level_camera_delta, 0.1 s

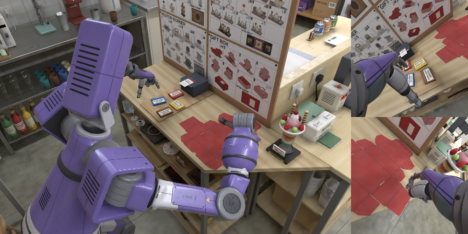R 223 871 753, -18 97 -18, 68 26 69, 0, tips 33 78 95, 29 110 121, 5 40 64, -10 38 59. L -180 793 1114, 0 100 0, -80 0 -60, 72, tips 15 12 123, 15 -106 124, 6 -44 75, -10 -40 67. Base. Camera 1800, -4 66 75, 100 6 0

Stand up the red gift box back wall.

R500511501500500500501t500500500m500499501r500500500 L519506493499500502495t500495501i500505501m500501500r500500500 B500500500
